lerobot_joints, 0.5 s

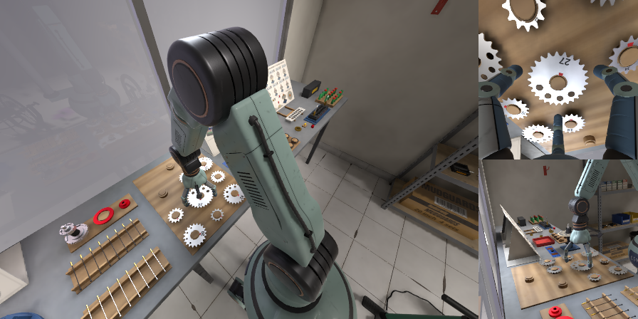R joints 4 21 122 1 29 -37, 392 -29 45, 0 0 -100, 85 53 0, 122, tips 0 -69 146, 60 34 147, -60 34 147. Torso joints 280. Base. Camera 22 149 673, 42 -52 -74, -77 -63 0
{"j1.pos": 4.1, "j2.pos": 21.3, "j3.pos": 121.8, "j4.pos": 1.1, "j5.pos": 29.2, "j6.pos": -36.7, "grip.pos": 86, "thumb_x.pos": 0.0, "thumb_y.pos": -69.1, "thumb_z.pos": 146.4, "index_x.pos": 59.6, "index_y.pos": 34.3, "index_z.pos": 147.0, "middle_x.pos": -59.7, "middle_y.pos": 34.2, "middle_z.pos": 146.7, "t1.pos": 280.0, "forward.pos": 0.0, "left.pos": 0.0, "turn_left.pos": 0.0}

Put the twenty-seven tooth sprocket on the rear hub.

{"j1.pos": 4.0, "j2.pos": 24.7, "j3.pos": 121.9, "j4.pos": 1.2, "j5.pos": 25.7, "j6.pos": -37.3, "grip.pos": 86, "thumb_x.pos": 0.0, "thumb_y.pos": -69.4, "thumb_z.pos": 146.3, "index_x.pos": 59.9, "index_y.pos": 34.4, "index_z.pos": 147.0, "middle_x.pos": -60.1, "middle_y.pos": 34.3, "middle_z.pos": 146.6, "t1.pos": 280.0, "forward.pos": 0.0, "left.pos": 0.0, "turn_left.pos": 0.0}
